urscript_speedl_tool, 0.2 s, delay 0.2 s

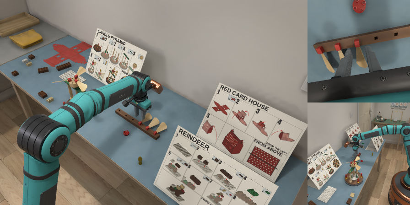R -56 999 983, -1 100 0, -78 -1 62, 30. Base. Camera 1081, 1 68 74, 100 -1 0

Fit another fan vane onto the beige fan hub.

speedl(in_tool([0.002, -0.003, -0.001, 0.00, 0.00, 0.00]), a=5)
rq_move(186)
set_base([0.000, 0.000, 0.00])
